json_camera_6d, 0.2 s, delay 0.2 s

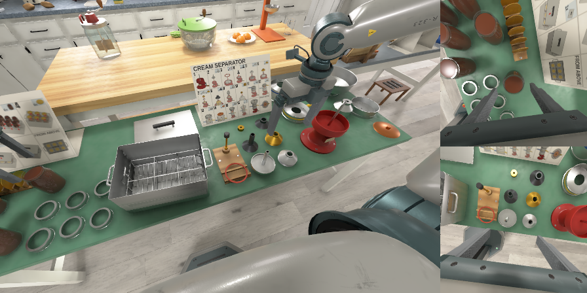R 227 -67 547, 0 61 79, 95 -25 20, 128. L -678 69 568, 0 61 79, -25 -77 59, 90. Base. Camera 651, 0 -61 -79
{"right": {"position": [0.227, -0.067, 0.547], "rotation": [-0.318, -0.749, 0.582, 0.948, -0.250, 0.196], "gripper": 0.128}, "left": {"position": [-0.678, 0.069, 0.568], "rotation": [-0.969, 0.195, -0.149, -0.246, -0.768, 0.591], "gripper": 0.090}, "base": [0.000, 0.000, 0.000]}

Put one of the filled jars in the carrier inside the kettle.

{"right": {"position": [0.227, -0.067, 0.547], "rotation": [-0.318, -0.749, 0.581, 0.948, -0.249, 0.197], "gripper": 0.128}, "left": {"position": [-0.681, 0.095, 0.602], "rotation": [-0.969, 0.195, -0.150, -0.246, -0.768, 0.592], "gripper": 0.090}, "base": [0.000, 0.000, 0.000]}
